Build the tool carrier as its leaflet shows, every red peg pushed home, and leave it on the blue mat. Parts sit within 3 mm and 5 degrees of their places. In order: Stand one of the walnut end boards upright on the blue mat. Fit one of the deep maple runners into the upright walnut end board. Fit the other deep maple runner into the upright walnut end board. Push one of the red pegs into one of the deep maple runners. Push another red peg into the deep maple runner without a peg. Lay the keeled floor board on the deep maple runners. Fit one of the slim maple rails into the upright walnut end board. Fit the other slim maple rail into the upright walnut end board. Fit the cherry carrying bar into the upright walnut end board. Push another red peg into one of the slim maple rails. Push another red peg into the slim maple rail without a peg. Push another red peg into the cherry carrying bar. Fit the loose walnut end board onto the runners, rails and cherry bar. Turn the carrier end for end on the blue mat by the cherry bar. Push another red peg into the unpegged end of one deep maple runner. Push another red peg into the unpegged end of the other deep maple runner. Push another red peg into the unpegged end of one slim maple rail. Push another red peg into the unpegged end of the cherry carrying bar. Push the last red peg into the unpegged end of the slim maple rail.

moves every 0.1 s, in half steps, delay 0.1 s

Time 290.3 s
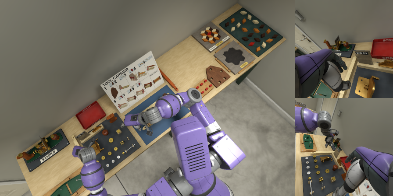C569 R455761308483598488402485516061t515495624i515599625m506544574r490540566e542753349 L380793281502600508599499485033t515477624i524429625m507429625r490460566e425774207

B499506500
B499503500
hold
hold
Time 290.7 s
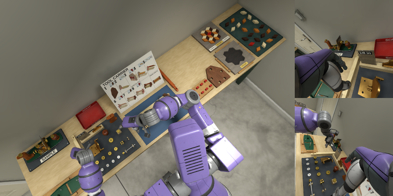C569 R453761306483598487402485516061t515495624i515599625m506544574r490540566e540753347 L378793279502600508599499485033t515477624i524429625m507429625r490460566e423774205

hold
L488492500500490500500
L472486500500476500500
L454486502498462500500
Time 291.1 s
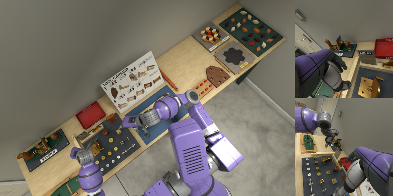C569 R454761306483598487402485516061t515495624i515599625m506544574r490540566e540753347 L377793279502600508599499487033t515477624i524429625m507429625r490460566e423774206

L444494504498452500500
L438518503498446502500
L436542503498442502500
L442574504496442501500
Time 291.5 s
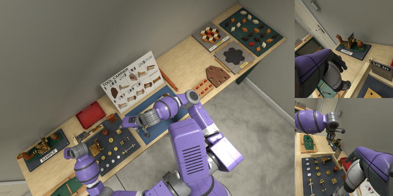C569 R453761306483598488402485516061t515495624i515599625m506544574r490540566e540753347 L366792279500600507598499519033t515477624i524429625m507429625r490460566e422773218

L452592503496446501500
L464606503496454503500
L474604502498464502500
L486586500500478502500
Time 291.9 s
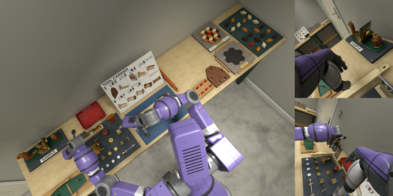C569 R453761306483598488402485516061t515495624i515599625m506544574r490540566e540753347 L356806280498600505586499551033t515477624i524429625m507429625r490460566e424777233

L494562499500490502500
L498532498
L500512500
hold
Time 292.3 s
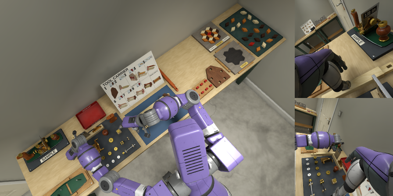C569 R453761306483598488402485516061t515495624i515599625m506544574r490540566e540753347 L354822280497600504578500562033t515477624i524429625m507429625r490460566e426781238

hold
L515512504500504500500e498506484
L529524508500508500500
L527530506500508500500
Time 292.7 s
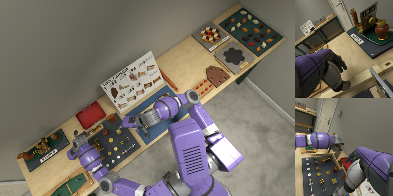C569 R453761306483598487402485516061t515495624i515599625m506544574r490540566e540753347 L356824281497600504579500561033t515477624i524429625m507429625r490460566e426781236

L514526502
L502520498500502500500
L493516495
L491516493
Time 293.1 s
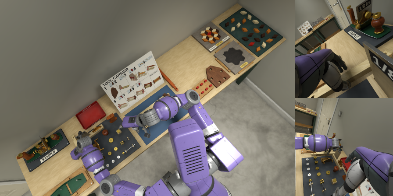C569 R453761306483598487402485516061t515495624i515599625m506544574r490540566e540753347 L358829281497600504581500558033t515477624i524429625m507429625r490460566e426785233

L495516495
L498512498
hold
hold
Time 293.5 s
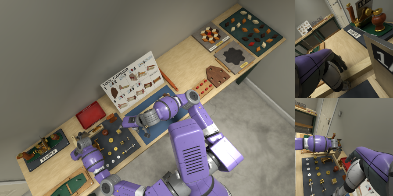C569 R453761306483598487402485516061t515495624i515599625m506544574r490540566e540753347 L357832280497600504581500558033t515478624i524429625m507429625r490460566e427786233

hold
Lt501486501i498506501m497507502
Lt502478497i498513497m498513495
Lt503475494i498513496m499513495
Lt503471489i499513496m500513494
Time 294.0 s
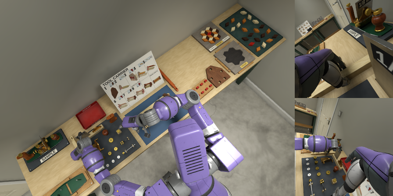C569 R453761306483598487402485516061t515495624i515599625m506544574r490540566e540753347 L357832280497600504581500558020t516469625i522434626m504434626r490460566e427786233

Li499513496m500513494
hold
Li500514495
hold
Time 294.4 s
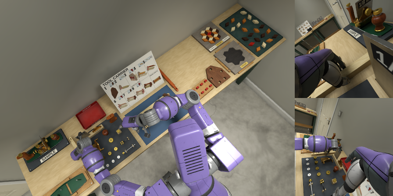C569 R453761306483598487402485516061t515495624i515599625m506544574r490540566e540753347 L357832280497600504581500558018t517468625i522434625m504435624r490460566e427786233

Li499514495
hold
hold
R516500516 L500476500
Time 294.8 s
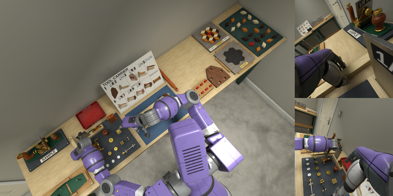C569 R453761306483598487402485516061t515495624i515599625m506544574r490540566e540753347 L357832280497600504581500558018t517468625i523434624m504435624r490460566e427786233

R535500533498502500500 L502450500
R558500556494508501500 L506420503500502500500
R573500571488516502500 L511404505500504500500
R582500581482524501500 L515386508500506500500
